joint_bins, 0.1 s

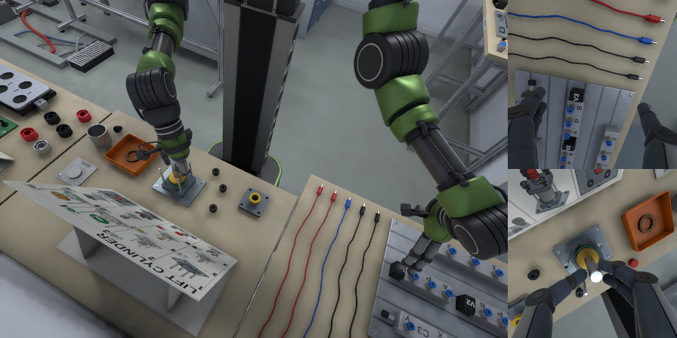R joints -25 5 89 17 -71 142, 472 -20 120, -9 -17 -98, -47 -86 20, 18, tips 0 -16 145, 12 16 146, -12 22 146. L joints 41 32 51 -27 -113 -45, 442 594 140, 0 0 -100, -100 0 0, 126, tips 0 75 145, 12 -74 147, -12 -74 147. Torso joints 845. Base. Camera 807 267 726, -56 -12 -82, -35 93 10

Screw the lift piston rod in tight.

128 130 125 136 108 87 56 128 128 128 128 128 128 128 126 128 128 128 128 128 128 128 255 128 128 128 128 128 128 128 128 128 128 128 128 128
